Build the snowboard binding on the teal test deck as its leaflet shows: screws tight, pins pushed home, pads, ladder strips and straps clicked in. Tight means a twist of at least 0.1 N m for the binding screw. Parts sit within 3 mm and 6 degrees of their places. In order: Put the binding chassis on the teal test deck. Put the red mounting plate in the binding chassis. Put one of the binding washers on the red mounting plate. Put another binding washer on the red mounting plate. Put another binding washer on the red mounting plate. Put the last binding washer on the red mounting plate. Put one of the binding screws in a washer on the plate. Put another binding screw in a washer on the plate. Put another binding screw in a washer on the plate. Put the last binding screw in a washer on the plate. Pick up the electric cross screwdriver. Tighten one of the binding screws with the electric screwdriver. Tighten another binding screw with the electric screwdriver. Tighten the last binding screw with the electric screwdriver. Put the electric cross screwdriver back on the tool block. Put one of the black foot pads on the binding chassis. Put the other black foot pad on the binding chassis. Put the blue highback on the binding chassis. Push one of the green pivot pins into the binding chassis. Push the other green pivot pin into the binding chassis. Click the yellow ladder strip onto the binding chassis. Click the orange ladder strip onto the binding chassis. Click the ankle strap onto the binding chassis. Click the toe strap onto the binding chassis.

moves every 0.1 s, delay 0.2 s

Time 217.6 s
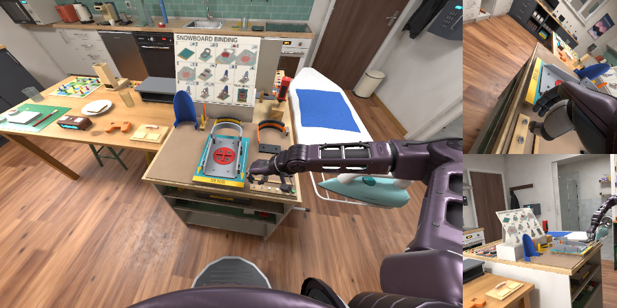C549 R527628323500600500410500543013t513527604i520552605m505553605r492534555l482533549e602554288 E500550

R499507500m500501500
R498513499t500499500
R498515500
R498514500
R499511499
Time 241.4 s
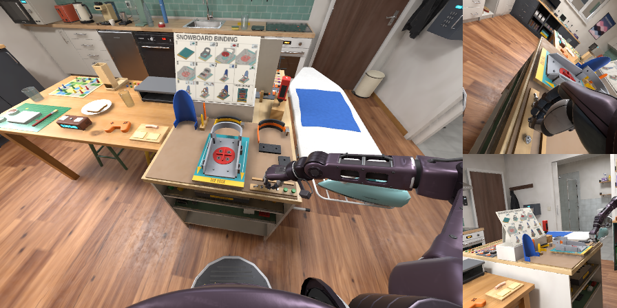C549 R542633321500600500410500543004t513529605i520546605m506545606r492534552l482534547e609556278 E500550

R491483506
R484483511500501499500
R479483515
R476484519500501500500
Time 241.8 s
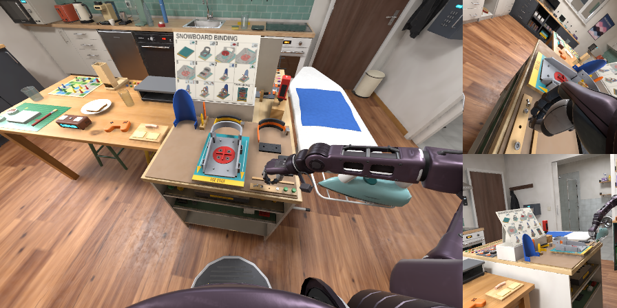C549 R539625323500600500410500543004t513529605i520546605m506545606r492534552l482534547e609552279 E500550

R474484520500501500500
R474485520500502500500
R473487520500502499500
R473488521
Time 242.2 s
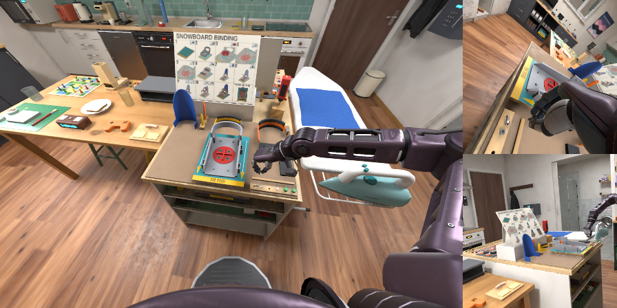C549 R529618331501600500410501544004t513529605i520546605m506545606r492534552l482534547e602549287 E500550

R473490522501502500500e476493520
R474492522501503500500
R474494522501503500500t501505498i499498500m499497498
R473496523
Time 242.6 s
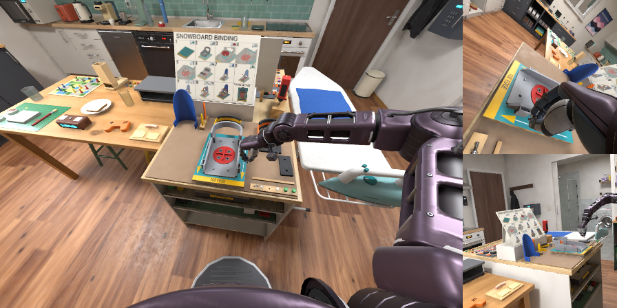C549 R518614341501600500412502547004t513529605i520546605m506545606r492534552l482534547e592546296 E500550

R473497524501502500500
R474499524500503500500
R474501524501504501500
R474504524501504501500
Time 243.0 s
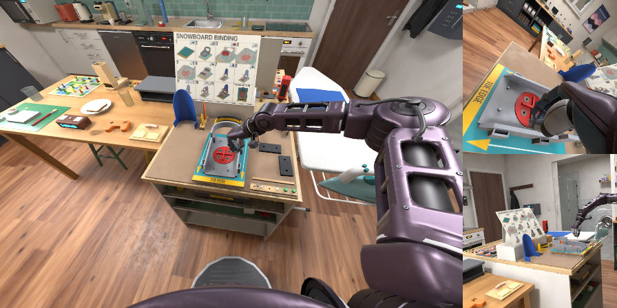C549 R507612351502600499413502550003t514530604i520547606m505545605r492534552l482534547e581546304 E500550

R475505523501504501500e470507511
R478507520501503500500e472508509
R482509517501503500500t499504499i499496498m500499499e475510508
R488513511e484511503
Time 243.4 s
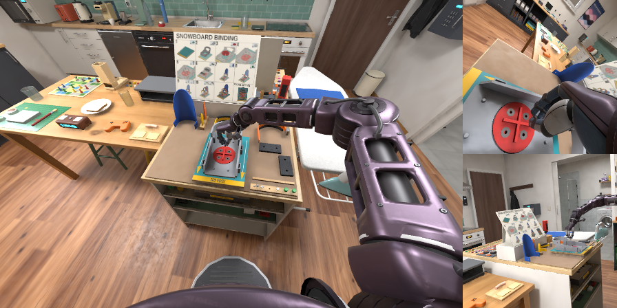C549 R497614362500600499416501555003t514530604i520547606m505545605r492534552l482534547e568550310 E500550

R494517505e491512501
R498516502
R499514500
R499508499
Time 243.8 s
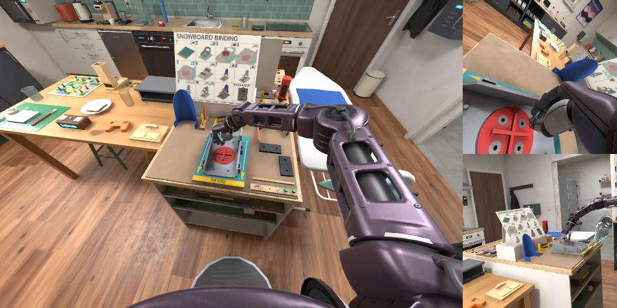C549 R493621366500600500418500557004t513529604i520546605m505545605r492534552l482534547e560555312 E500550

hold
hold
hold
hold
R499504500
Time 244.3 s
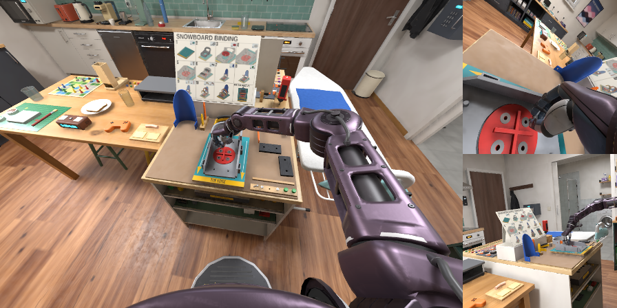C549 R493624366500600500417500557004t513529604i520546605m505545605r492534552l482534547e559558312 E500550

R499508500
R498508500
R498507499
R499505499
R499503499
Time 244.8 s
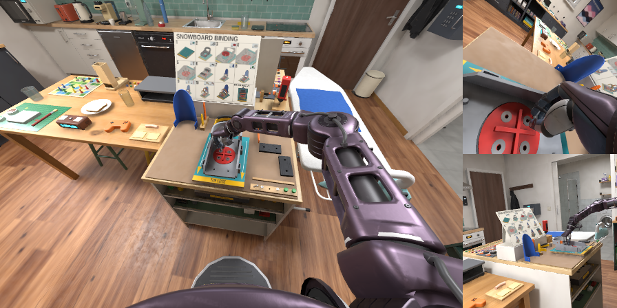C549 R493626366500600500418500557004t513529604i520546605m505545605r492534552l482534547e558560312 E500550

R499501499
hold
R499500499
hold
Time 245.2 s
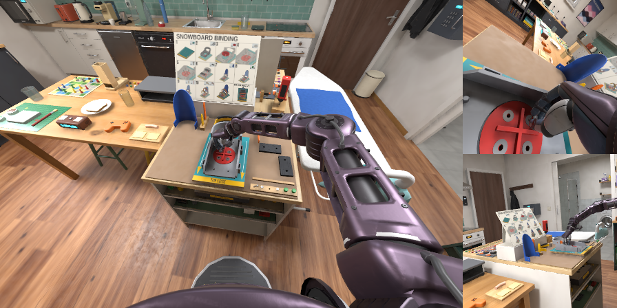C549 R493628366500600500418500557004t513529604i520546605m505545605r492534552l482534547e558561312 E500550

hold
R499500499
R499501499
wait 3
R499502499
